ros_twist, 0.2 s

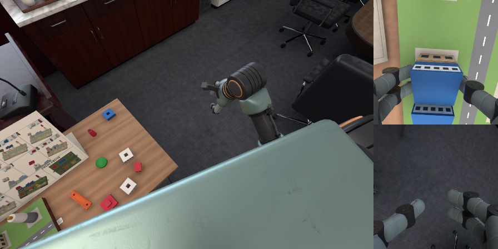R 425 -265 304, 45 0 -89, 77 -50 39, 27, tips 0 -23 145, 12 22 146, -12 22 146. L 290 693 79, 1 1 -100, -93 -36 -1, 49, tips 0 33 145, 12 -33 146, -12 -33 146. Base. Camera 111 -22 830, 43 -18 -89, -38 -92 0

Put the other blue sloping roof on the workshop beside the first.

right_twist: {linear: {x: 0.000, y: 0.000, z: 0.000}, angular: {x: 0.00, y: 0.00, z: 0.00}}
right_gripper: {position: 0.027}
right_thumb: {thumb_x: 0.000, thumb_y: 0.000, thumb_z: 0.000}
right_index: {index_x: 0.000, index_y: 0.000, index_z: 0.000}
right_middle: {middle_x: 0.000, middle_y: 0.000, middle_z: 0.000}
left_twist: {linear: {x: -0.002, y: -0.002, z: -0.015}, angular: {x: 0.00, y: 0.00, z: 0.00}}
left_gripper: {position: 0.034}
left_thumb: {thumb_x: 0.000, thumb_y: 0.000, thumb_z: 0.000}
left_index: {index_x: 0.000, index_y: 0.000, index_z: 0.000}
left_middle: {middle_x: 0.000, middle_y: 0.000, middle_z: 0.000}
cmd_vel: {linear: {x: 0.000, y: 0.000}, angular: {z: 0.00}}
